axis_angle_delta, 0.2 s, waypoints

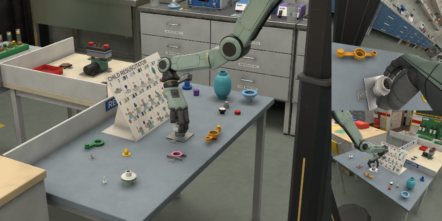R 465 141 54, 1 1 -100, -85 53 0, 62, tips 20 16 149, 31 96 150, 8 96 150, -13 48 79. Base. Camera -915 1670 994, 64 -67 -39, -73 -69 -2

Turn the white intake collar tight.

position: -0.1 0.0 0.1; rotation: -0.04 0.02 1.00 19.3; gripper: 5.9; thumb: 0.0 0.2 0.0; index: 0.0 0.0 0.0; middle: 0.0 0.0 0.0; ring: 0.0 0.0 0.0
base: 0.0 0.0 0.0
